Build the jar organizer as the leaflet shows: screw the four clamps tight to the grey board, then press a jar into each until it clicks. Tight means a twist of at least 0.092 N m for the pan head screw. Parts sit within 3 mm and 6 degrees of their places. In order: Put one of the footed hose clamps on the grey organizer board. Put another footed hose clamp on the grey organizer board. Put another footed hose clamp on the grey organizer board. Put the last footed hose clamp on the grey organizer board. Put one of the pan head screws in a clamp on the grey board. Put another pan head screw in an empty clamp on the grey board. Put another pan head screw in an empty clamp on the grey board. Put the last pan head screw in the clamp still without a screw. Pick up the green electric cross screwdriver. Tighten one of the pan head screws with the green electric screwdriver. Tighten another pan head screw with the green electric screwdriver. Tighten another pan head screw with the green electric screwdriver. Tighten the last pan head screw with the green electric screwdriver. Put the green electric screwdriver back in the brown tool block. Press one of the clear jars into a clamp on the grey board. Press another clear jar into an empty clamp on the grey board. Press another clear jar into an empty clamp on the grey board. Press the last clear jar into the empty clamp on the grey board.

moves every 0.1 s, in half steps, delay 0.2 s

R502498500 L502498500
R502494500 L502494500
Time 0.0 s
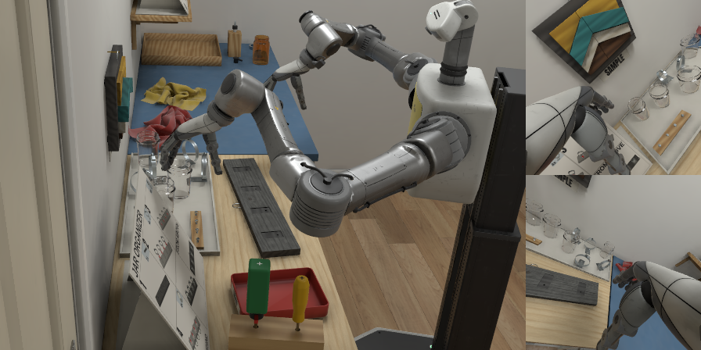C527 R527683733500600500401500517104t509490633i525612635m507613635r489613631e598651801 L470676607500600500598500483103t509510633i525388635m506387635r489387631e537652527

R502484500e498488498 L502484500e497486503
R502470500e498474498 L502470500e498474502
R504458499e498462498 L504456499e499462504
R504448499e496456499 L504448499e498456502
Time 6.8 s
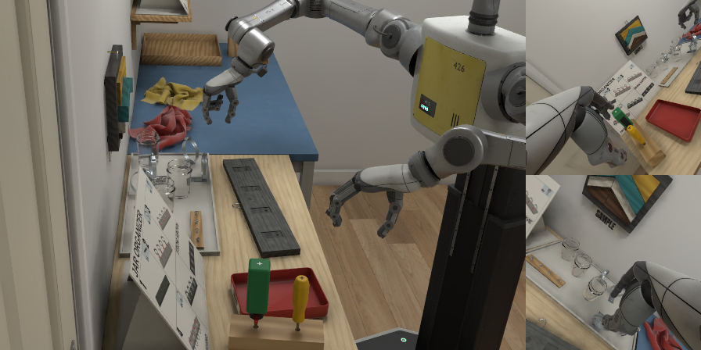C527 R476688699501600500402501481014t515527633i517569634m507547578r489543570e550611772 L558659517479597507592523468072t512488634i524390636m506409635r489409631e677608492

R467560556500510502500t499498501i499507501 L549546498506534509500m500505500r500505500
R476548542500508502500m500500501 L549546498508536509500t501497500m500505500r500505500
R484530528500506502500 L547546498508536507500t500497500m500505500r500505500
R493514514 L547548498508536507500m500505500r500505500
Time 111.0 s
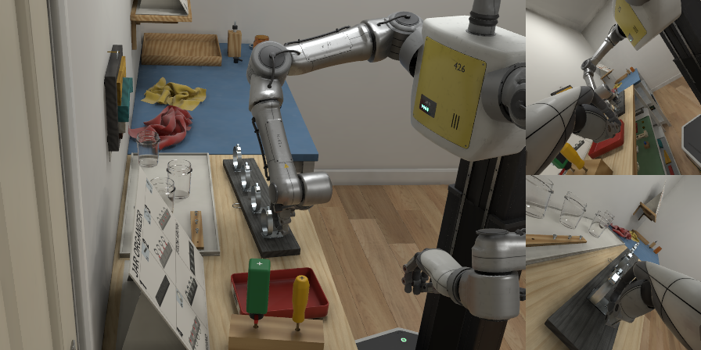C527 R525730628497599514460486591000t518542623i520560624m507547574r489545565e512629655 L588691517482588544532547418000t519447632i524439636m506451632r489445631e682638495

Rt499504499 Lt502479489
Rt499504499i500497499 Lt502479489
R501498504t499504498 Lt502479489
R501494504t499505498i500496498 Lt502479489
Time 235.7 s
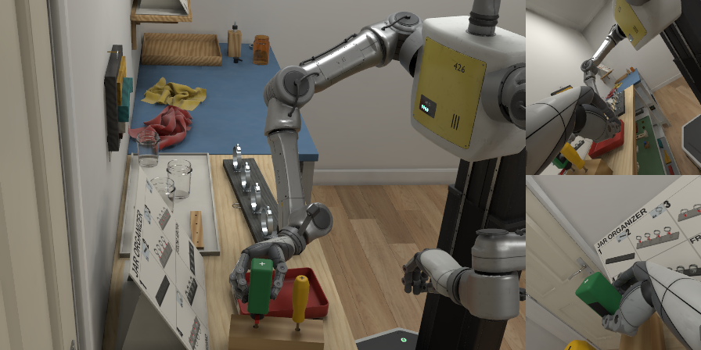C527 R510700520498531405400500502036t514523634i525575636m507576636r489577631e524636635 L588691517482588544532547418000t519447632i524439636m506451632r489445631e683638495

Rt504530491 Lt502479489
Rt504530491 Lt502479489
Rt504530491 Lt502479489
Rt504530491 Lt502479489
Rt504530491 Lt502479489
Rt504530491 Lt502479489
Rt504530491 Lt502479489
Rt504530491 Lt502479489
Rt504530491 Lt502479489
Rt504530491 Lt502479489
Rt504530491 Lt502479489
Rt504530491 Lt502479489
Rt504530491 Lt502479489
Rt504530491 Lt502479489
Rt504530491 Lt502479489
Rt504530491r499496499 Lt502479489
Rt504530491 Lt502479489
R501484504t504530491 Lt502479489
R501464504t504530491 Lt502479489
R500446502t504530491 Lt502479489
R501436504t504530491 Lt502479489
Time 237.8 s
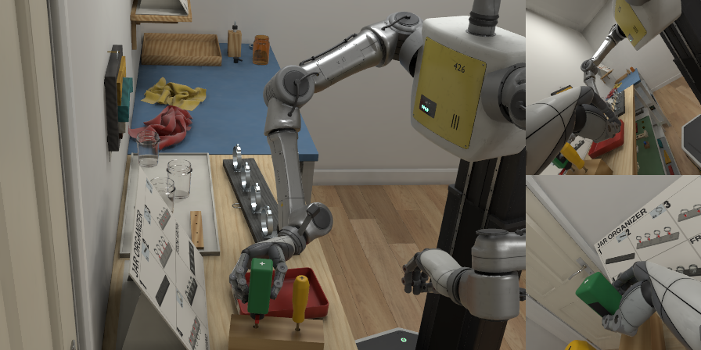C527 R510697520498531405400500502036t514523634i525575636m507576636r488576631e524634636 L588692517482588544533548418000t519447632i524439636m506451632r489445631e683638495

R503432503t504530491 Lt502479489
R501432504t504530491 Lt502479489
R503438514498498498500t504530491 Lt502479489
R503448534495496495500t504530491 Lt502479489
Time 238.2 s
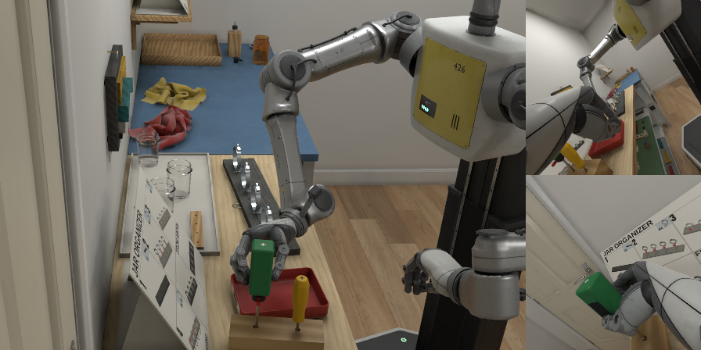C527 R510686520498531405400500502036t514523634i525575635m507576636r488576631e521623637 L588691517482588544532548418000t519447632i524439636m506451632r489445631e683638495

R508460564494494493500t504530491 Lt502479489
R510470592494492491500t504530491 Lt502479489
R511476608494490493500t504530491 L495494515t502479489
R512482612495490495500t504530491 L488490529t502479489
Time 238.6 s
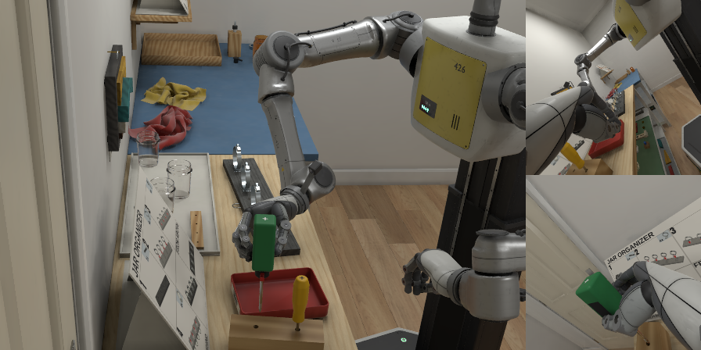C527 R511676529502529404400504500036t514523634i525575635m507576636r488576631e514615649 L588692516482588544532548418000t519447632i524439636m506451632r489445631e682638495

R514488612495492497500t504530491 L476492548498498500500t502479489e485506497
R516492611495492497500t504530491r501496499 L463500567t502479489e479512496
R516494613496494499500t504530491 L456506581500496500500t502479489
R514498614496496499500t504530491e484494589 L452512590t502479489
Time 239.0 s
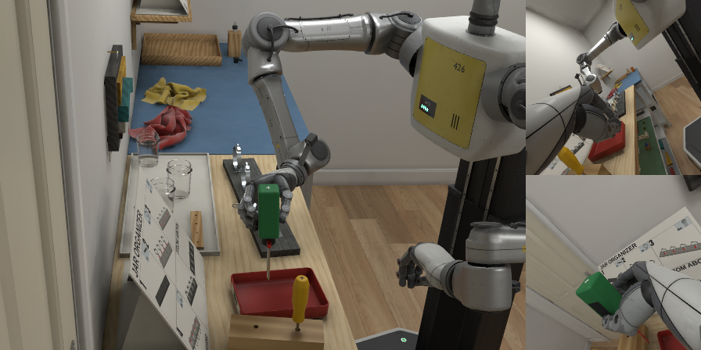C527 R514672555509525404401508493036t514523634i525575635m507576636r488576631e507611668 L583691526482588543533547418000t519447632i524439636m506451632r489445631e680638494

R514500614496498499500t504530491e490498588 L448518593500496500500t502479489
R516502613496498501500t504530491e494500587 L448522593t502479489
R516506613497500503500t504530491 L448524593500496502500t502479489
R518508613t504530491e504522604 L450524593t502479489
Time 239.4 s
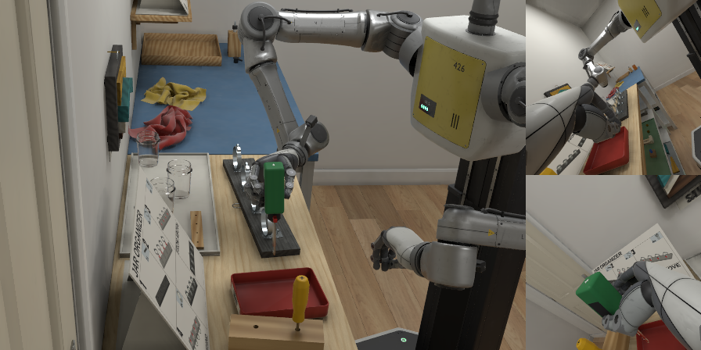C527 R517672576510523403401508492036t514523634i525575635m507576636r489576631e504610687 L573695542482588543535547419000t519447632i524439636m506451632r489445631e672647494

R518512613498504502500t504530491e509536610 L450528593498496502500t502479489
R517516615500506502500t504530491e517534607 L450530593498494502500t502479489
R516522613503506503500t504530491e526534609 L450530591t502479489
R517530609505506505500t504530491e529528604 L450530591500496502500t502479489
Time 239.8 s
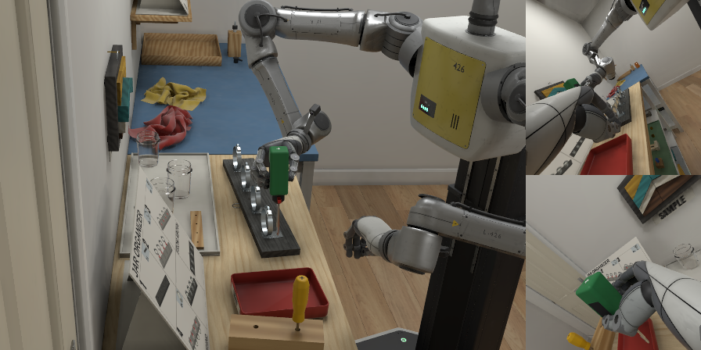C527 R520674599507522403400506494036t514523634i525575635m507576636r489576631e506615709 L562701561481588543537547420000t519447632i524439636m506451632r489445631e660656497

R518536601507506505500t504530491e535532595 L450532591t502479489
R517544590507506505500t504530491i499484496e536536580 L451534588498496502500t502479489
R513546569507506505500t504530491e526532554 L451534588498496502500t502479489
R510540545507504505500t504530491e514522526 L451536588500496502500t502479489
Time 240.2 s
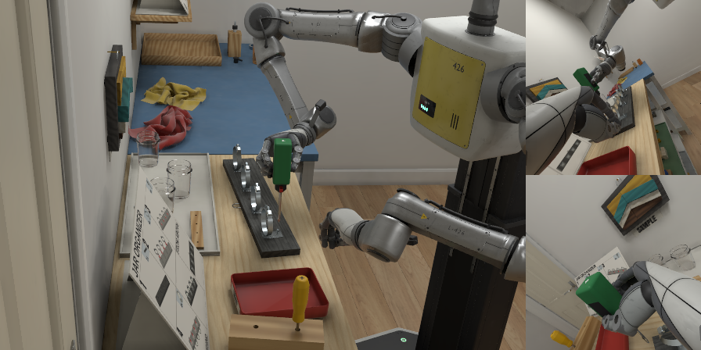C527 R523682623500527404400502500036t514523634i525575636m507576636r489576631e513622730 L550709582480588542539547420000t519447632i524439636m506451632r489445631e645667502

R505532523t504530491e506516507 L451538586500496502500t502479489
R504524507t504530491 L451538586498496502500t502479489
R504514501t504530491 L455538583498496502500t502479489
R504504501t504530491 L459534574500494502500t502479489
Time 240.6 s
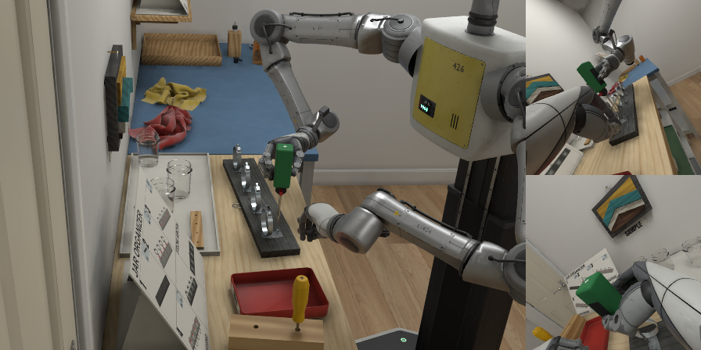C527 R523689630498530405400500502036t514523634i525575636m507576636r489576631e515626733 L541716599479588542540547421000t519447632i524439636m506451632r489445631e632679513

Rt504530491 L470528560t502479489
Rt504530491 L481522543t502479489
Rt504530491 L489522523498498500500t502479489
Rt504530491 L496524509t502479489
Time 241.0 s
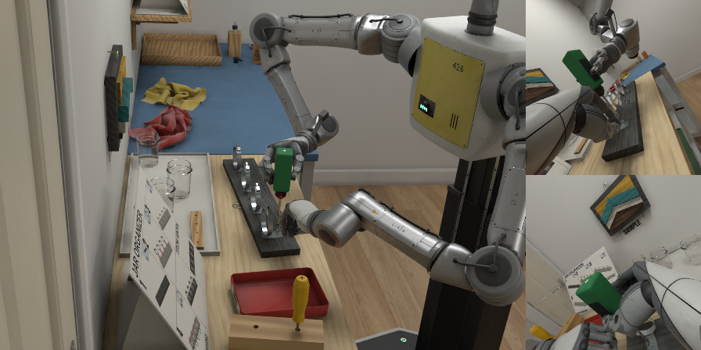C527 R524691630498530405400500502036t514523634i525575636m507576636r489576631e515627733 L532723613478588542542547422000t519447632i524439636m506451632r489445631e624687524

Rt504530491 L502526502t502479489
Rt504530491 L504524499t502479489
Rt504530491 L504520499t502479489
Rt504530491 L502512500t502479489
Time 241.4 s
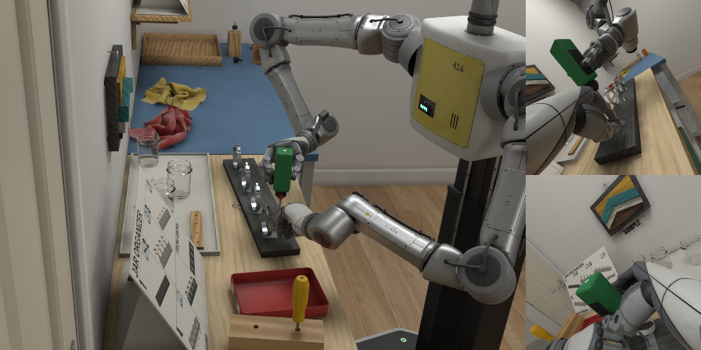C527 R524691630498530405400500502036t514523634i525575636m507576636r489576631e515627733 L531728615478589541542546422000t519447632i524439636m506451632r489445631e624689527

R502498500t504530491 L502510498t502479489
Rt504530491 L502508498t502479489
Rt504530491 L502508500t502479489
Rt504530491 L502508500t502478488
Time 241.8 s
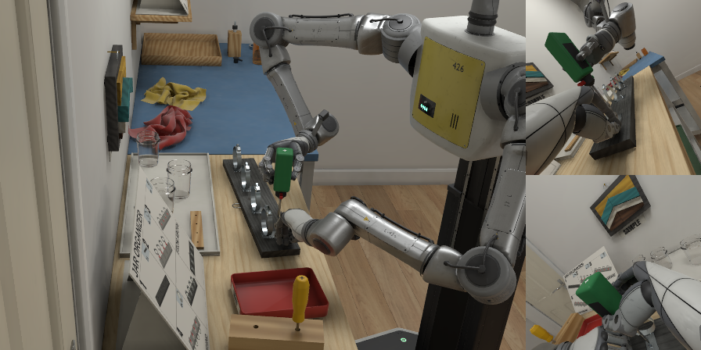C527 R523691630498530405400500502036t514523634i525575636m507576636r489576631e515627733 L531731615478589541542546422000t519447632i524439636m506451632r489445631e624689527

Rt504530491 L504510499t502478488
Rt504530491 Lt502478489
Rt504530491 Lt502479489
Rt504530491r499496499 Lt502479489
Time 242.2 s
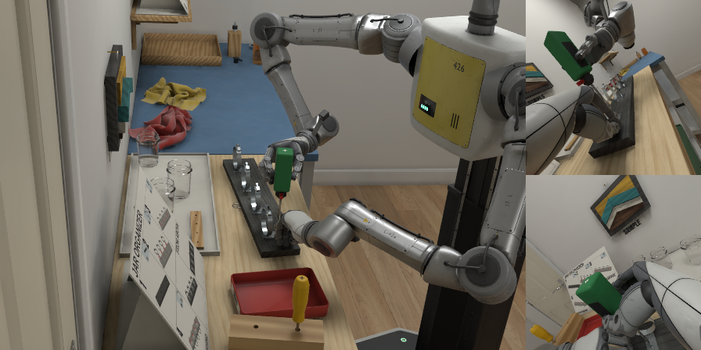C527 R524691630498530405400500502036t514523634i525575636m507576636r489576631e515627733 L531732615477588541542547422000t519446632i524438636m506451631r489445631e624689527

Rt504530491 Lt502479489
Rt504530491 Lt502479489
Rt504530491 Lt502479489
R503498495t504530491 Lt502479489
Rt504530491 Lt502479489
R502498498t504530491 Lt502479489
Rt504530491 Lt502479489
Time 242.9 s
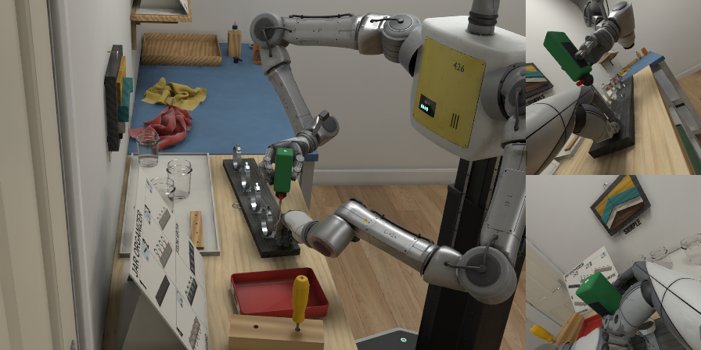C527 R524691629498530405400500502036t514523634i525575636m507576636r488576631e515627732 L531732615477588541542547422000t519446632i524438636m506451631r489445631e624689527

Rt504530491 Lt502479489
Rt504530491 Lt502479489
R502500498t504530491 Lt502479489
R499502496502500500500t504530491 Lt502479489
R499504496t504530491 Lt502479489
R502504498t504530491 Lt502479489
R502504500t504530491 Lt502479489
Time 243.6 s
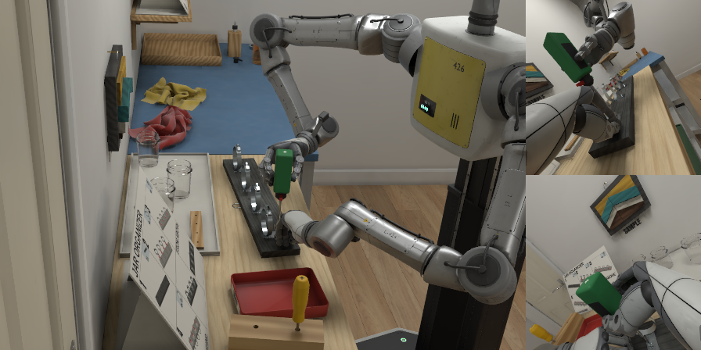C527 R523692629498531405400500502036t514523634i525575636m507576636r488576631e515628732 L531732615477588541542547422000t519446632i524438636m506451631r489445631e624689527

R502502500t504530491 Lt502479489
R502502500t504530491 Lt502479489
Rt504530491 Lt502479489
R502502500t504530491 Lt502479489
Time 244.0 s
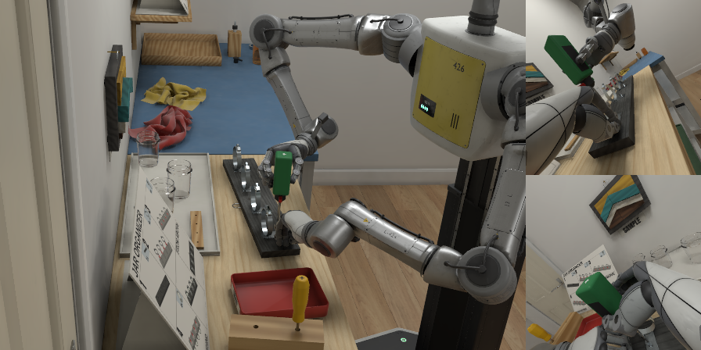C527 R523693629498531405400501502036t514523634i525575636m507576636r488576631e515629731 L531732615477588541542547422000t519446632i524438636m506451631r489445631e624689527

Rt504530491 Lt502479489
Rt504530491 Lt502479489
Rt504530491i498483495 Lt502479489
Rt504530491 Lt502479489
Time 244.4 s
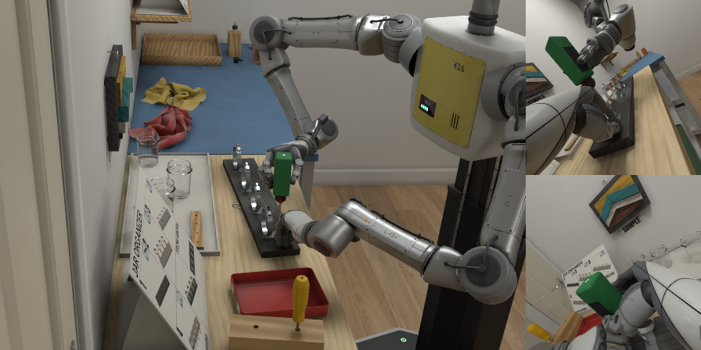C527 R523693629498531405400501502036t514523634i525575636m507576636r488576631e515629731 L531732615477588541542547422000t519446632i524438636m506451631r489445631e624689527

Rt504530491 Lt502479489
R502500500t504530491 Lt502479489
R502502500t504530491r501497500 Lt502479489
R502504498t504530491 Lt502479489
R502506498t504530491 Lt502479489
R502506500t504530491r500496499 Lt502479489
Rt504530491 Lt502479489
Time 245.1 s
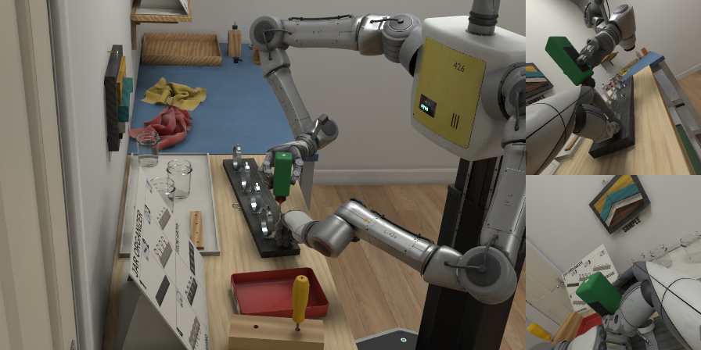C527 R523694629498531405400500502036t514523634i525575636m507576636r489576631e515629731 L531732615477588541542547422000t519446632i524438636m506451631r489445631e624689527

R502506500t504530491 Lt502479489
R502506500t504530491 Lt502479489
Rt504530491 Lt502479489
Rt504530491 Lt502479489
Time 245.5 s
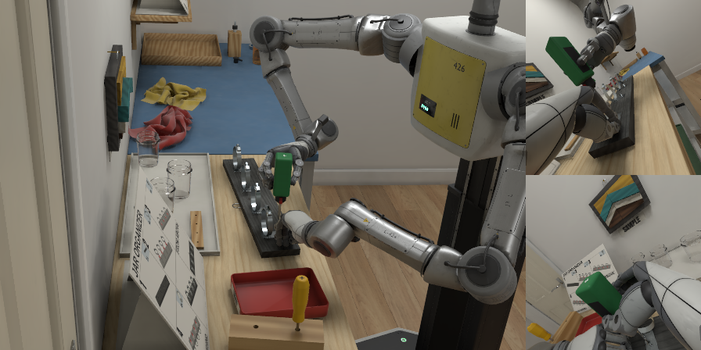C527 R523694629498531405400500502036t514523634i525575636m507576636r489576631e515630731 L531732615477588541542547422000t519446632i524438636m506451631r489445631e624689527

R500506500 Lt502479489
Lt502479489
Lt502479489
R502506500 Lt502479489
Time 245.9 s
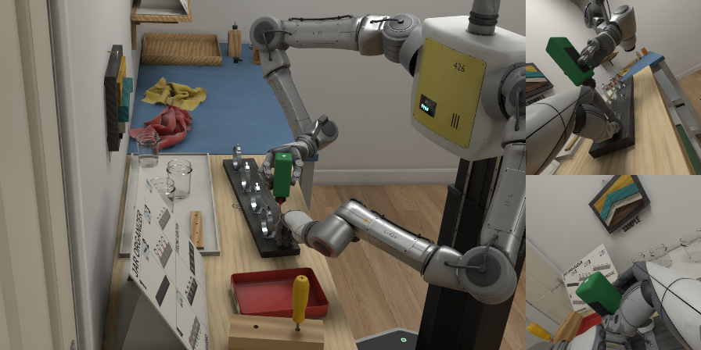C527 R523694629498531405400500502036t514523634i525575636m507576636r489576631e515630731 L531732615477588541542547422000t519446632i524438636m506451631r489445631e624689527

Lt502479489
Lt502479489
R500506500 Lt502479489
Lt502479489
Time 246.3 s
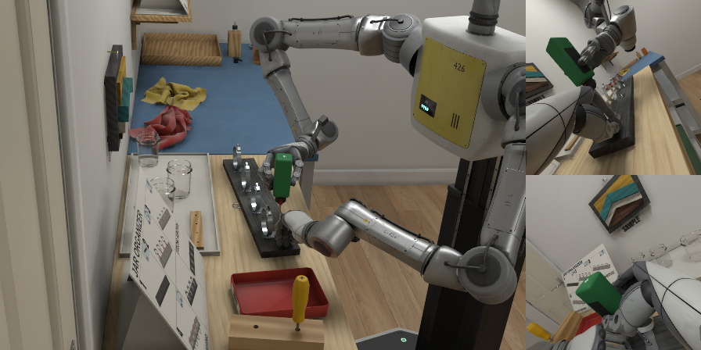C527 R523694629498531405400500502036t514523634i525575636m507576636r489576631e515630731 L531732615477588541542547422000t519446632i524438636m506451631r489445631e624689527

Lt502479489
R502506500 Lt502479489
Lt502479489
Lt502479489
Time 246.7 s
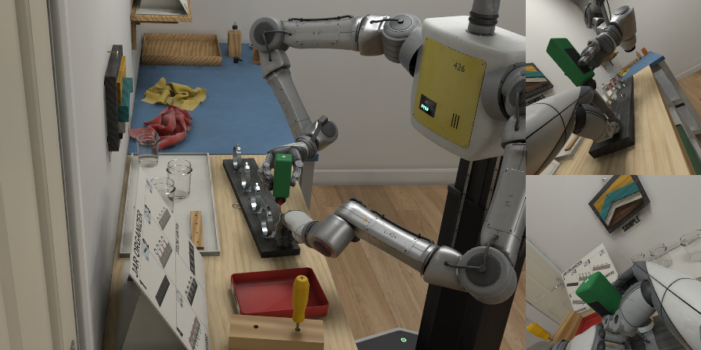C527 R523695629498531405400501502036t514523634i525575636m507576636r489576631e515630731 L531732615477588541542547422000t519446632i524438636m506451631r489445631e624689527

Lt502479489
Lt502479489
R500506500 Lt502479489
Lt502479489
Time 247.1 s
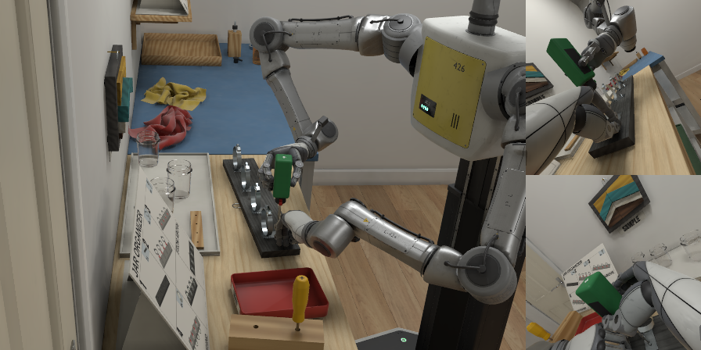C527 R523695629498531405400500502036t514523634i525575636m507576636r489576631e515630731 L531732615477588541542547422000t519446632i524438636m506451631r489445631e624689527

Lt502479489
R502506502 Lt502479489
Lt502479489
Lt502479489
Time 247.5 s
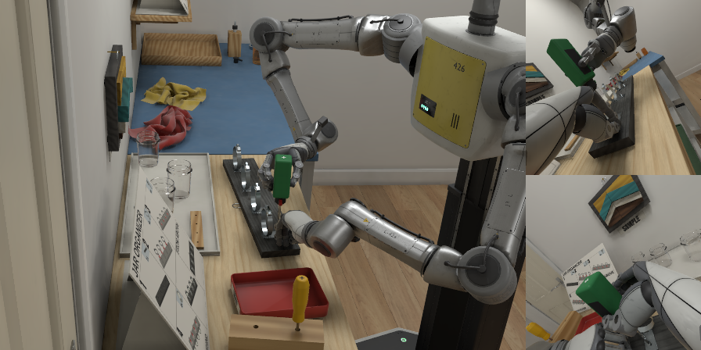C527 R523695629498531405400501502036t514523634i525575636m507576636r489576631e515630731 L531732615477588541542547422000t519446632i524438636m506451631r489445631e624689527

Lt502479489
R500506500 Lt502479489
Lt502479489
Lt502479489
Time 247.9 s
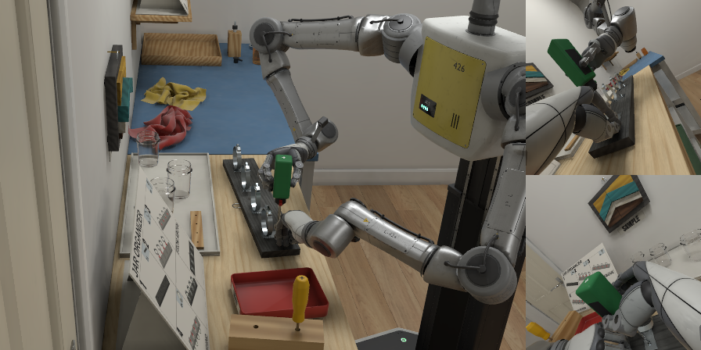C527 R523695629498531405400500502036t514523634i525575636m507576636r489576631e515630731 L531732615477588541542547422000t519446632i524438636m506451631r489445631e624689527

Lt502479489
R502506500 Lt502479489
Lt502479489
Lt502479489
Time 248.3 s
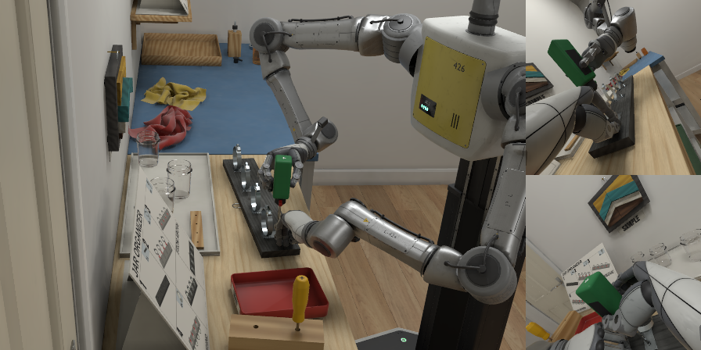C527 R523696629498531405400500502036t514523634i525575636m507576636r489576631e515631731 L531732615477588541542547422000t519446632i524438636m506451631r489445631e624689527

Lt502479489
Lt502479489
R502506500 Lt502479489
Lt502479489
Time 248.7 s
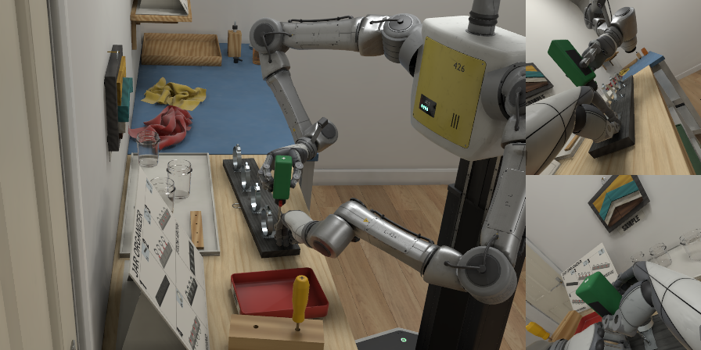C527 R523696629498531405400500502036t514523634i525575636m507576636r489576631e515631731 L531732615477588541542547422000t519446632i524438636m506451631r489445631e624689527

Lt502479489
R500506502 Lt502479489
Lt502479489
Lt502479489
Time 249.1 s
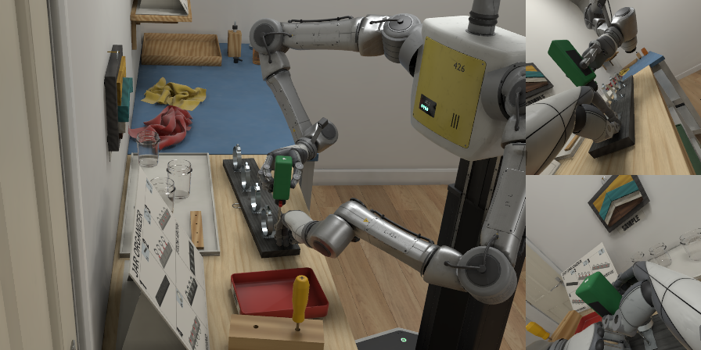C527 R523696629498531405400500502036t514523634i525575636m507576636r489576631e515631730 L531732615477588541542547422000t519446632i524438636m506451631r489445631e624689527

R502506500 Lt502479489
Lt502479489
Lt502479489
Lt502479489
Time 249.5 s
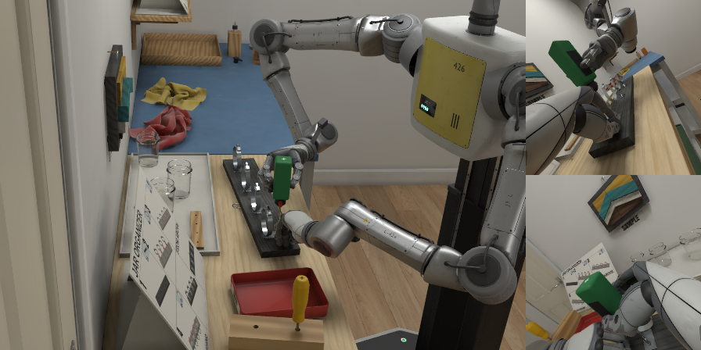C527 R523696629498531405400500502036t514523634i525575636m507576636r489576631e515631730 L531732615477588541542547422000t519446632i524438636m506451631r489445631e624689527

Lt502479489
Rm499489496 Lt502479489
Lt502479489
Lt502479489
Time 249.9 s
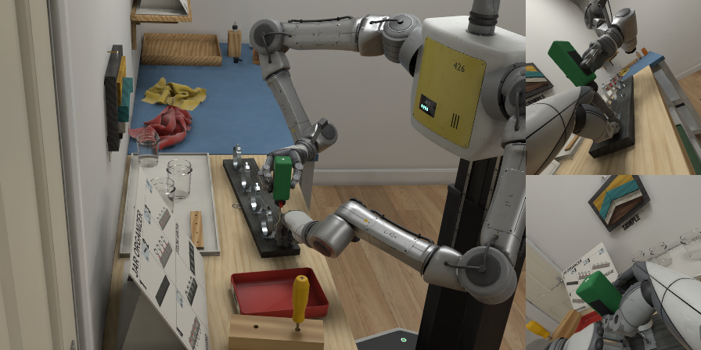C527 R524696629499531405400500501036t514525633i525576636m507577637r489579632e515631730 L531732615477588541542547422000t519446632i524438636m506451631r489445631e624689527

Lt502479489
Lt502479489
Lt502479489
Lt502479489
Lt502479489
Lt502479489
R500502500t505527493m499487495r499493498 Lt502479489
R500498500500504498500 Lt502479489
R498498500500496498500 Lt502479489
R498498500500490500500e505488513 Lt502479489
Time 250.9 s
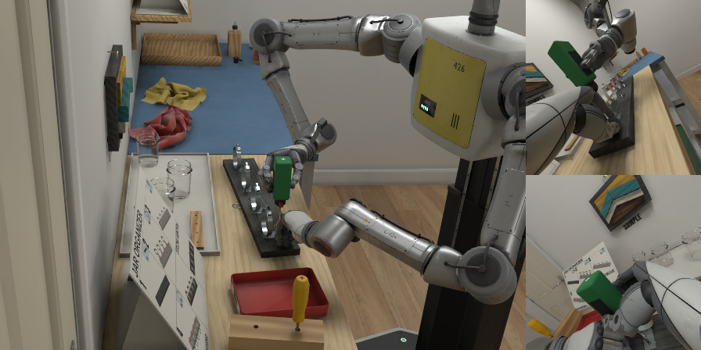C527 R524696629500531405400500500036t514525633i525576636m507577637r489579632e515630731 L531732615477588541542547422000t519446632i524438636m506451631r489445631e624689527

R498498500500488500500e508490517 Lt502479489
R500496500500490500500 Lt502479489
R500494500 Lt502479489
R502490500t505529492r500495499 Lt502479489
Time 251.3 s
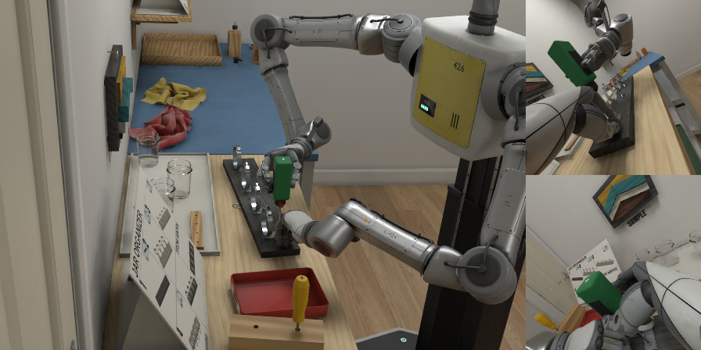C527 R523696629510531405400500490036t514523634i525576636m506576636r488577631e516627734 L531732615477588541542547422000t519446632i524438636m506451631r489445631e624689527

R502488500 Lt502479489
R502484500 Lt502479489
R502478500 Lt502479489
R502472502t503530491m501490497r501496499 Lt502479489
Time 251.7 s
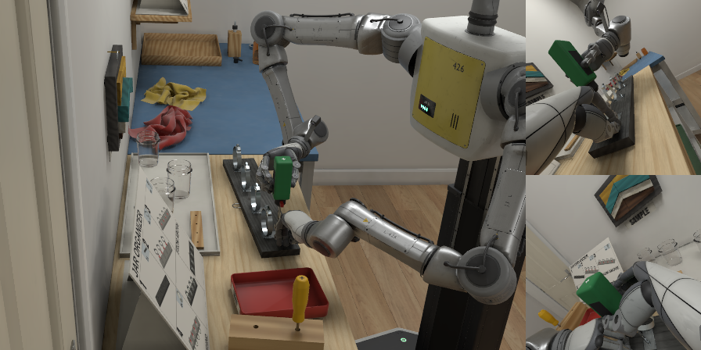C527 R523696629510531405401501490036t514523634i524575636m506576636r488577631e516626734 L531732615477588541542547422000t519446632i524438636m506451631r489445631e624689527

R502470508500502500500t503530491 Lt502479489
R500484520502504500500t503530491e514488528 Lt502479489
R494484540500510500500t503530491e530494553 Lt502479488
R491482561500514500500t503530491e541488565 Lt502479488
